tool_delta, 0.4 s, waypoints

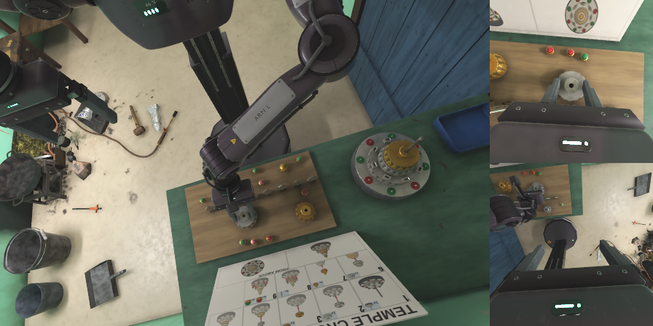R -360 322 197, 0 100 0, -97 0 -24, 110. L -145 723 81, 11 87 -48, -97 0 -23, 45. Base. Camera 778, -18 93 32, 98 19 0

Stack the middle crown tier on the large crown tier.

R500500500 L500500500500500500455 B500500500
